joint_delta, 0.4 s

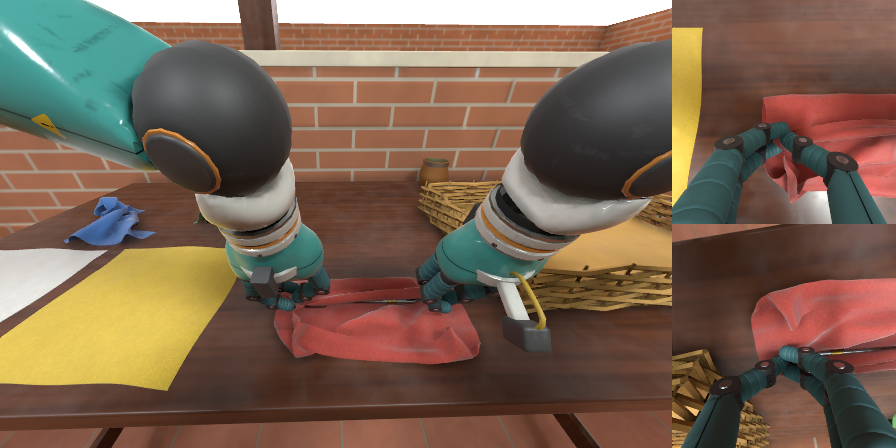R joints 74 55 -84 125 46 -78 6, 414 -147 31, 38 -2 -92, 4 100 0, 0, tips 0 -5 143, 12 3 144, -12 6 145. L joints 85 41 -91 117 -130 76 11, 418 56 31, 38 -2 -92, -4 -100 0, 0, tips 0 5 143, 12 -3 144, -12 -8 146. Torso joints 479. Base. Head 0 29. Camera 199 0 260, 88 0 -48, 0 -100 0

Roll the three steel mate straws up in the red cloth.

R497501499500500502499501t500508496i500498499m500494498 L497502499501499497499500t500492497i500503499m500508497 B500500500
